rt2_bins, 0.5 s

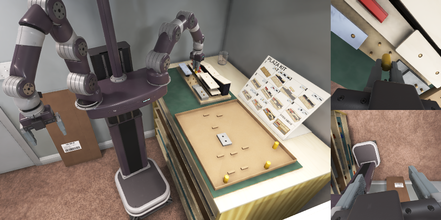R 247 -370 351, 0 0 -100, 0 -100 0, 94. L -171 612 147, 1 -1 -100, 94 34 1, 20. Base. Camera 903 -213 919, -66 34 -66, 48 88 -2

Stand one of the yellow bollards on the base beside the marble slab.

0 128 128 128 128 128 128 0 113 129 94 128 129 123 254 128 128 128
